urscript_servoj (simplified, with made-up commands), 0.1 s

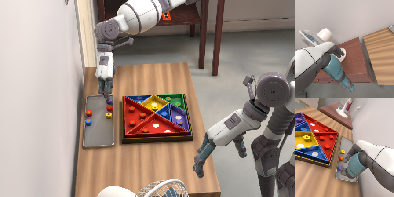R joints 40 49 -41 77 88 -57 -54, 691 -360 52, 2 4 -100, 54 84 5, 13, tips 21 35 153, 23 82 155, 9 54 93. L joints 34 61 -32 123 41 -75 45, 591 317 247, 0 0 -100, -100 0 0, 119, tips 21 13 152, 30 -130 154, 6 -130 154. Torso joints 569. Base. Camera 1117 1041 1132, -31 -73 -61, -91 40 -1
right: servoj([0.7034, 0.8490, -0.7080, 1.3381, 1.5436, -0.9863, -0.9401])
right: rq_move(228)
right: set_thumb([0.021, 0.035, 0.153])
right: set_index([0.023, 0.082, 0.155])
right: set_middle([0.009, 0.054, 0.093])
left: servoj([0.5853, 1.0643, -0.5610, 2.1389, 0.7173, -1.3141, 0.7916])
left: rq_move(0)
left: set_thumb([0.021, 0.013, 0.152])
left: set_index([0.030, -0.130, 0.154])
left: set_middle([0.006, -0.130, 0.154])
set_torso([0.569])
set_base([0.000, 0.000, 0.0000])

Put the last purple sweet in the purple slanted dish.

right: servoj([0.7025, 0.8473, -0.7084, 1.3368, 1.5421, -0.9841, -0.9412])
right: rq_move(226)
set_base([0.000, 0.000, 0.0001])
